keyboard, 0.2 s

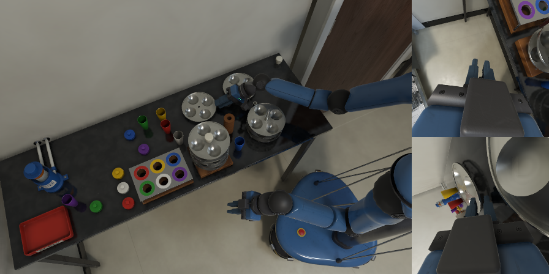R 26 1208 742, -80 59 -10, 58 81 6, 18. L 64 1135 245, -64 76 9, 9 -4 100, 14. Base. Camera 1234, -3 90 43, 100 3 0

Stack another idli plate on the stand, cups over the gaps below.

R> a10 f5 s1
